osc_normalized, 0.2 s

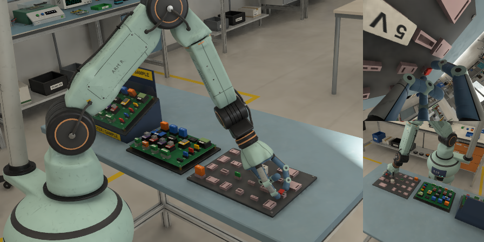R 359 -355 12, 2 -57 -82, 4 -82 58, 38, tips 0 28 103, 23 13 146, -23 13 147. Base. Camera -528 -937 740, 62 66 -43, 69 -72 -9

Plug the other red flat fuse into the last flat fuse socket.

[0.002, -0.012, -0.006, 0.000, 0.000, 0.083, 0.46, 0.000, -0.001, -0.007, 0.000, 0.000, 0.000, 0.000, 0.000, 0.000, 0.000, 0.000, 0.000]
